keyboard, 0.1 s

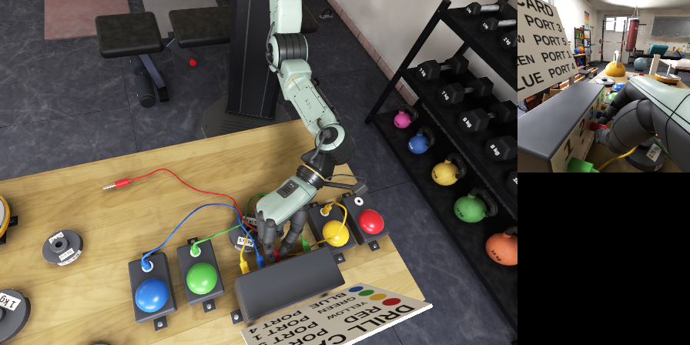R 111 611 168, -1 79 -61, -91 -26 -32, 0, tips 19 43 148, 21 69 150, 8 54 76, -14 51 67. Base. Camera 679, 10 85 51, 99 -12 0

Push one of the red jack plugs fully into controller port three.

> w1 thumb -1 -8 2 index -2 9 2
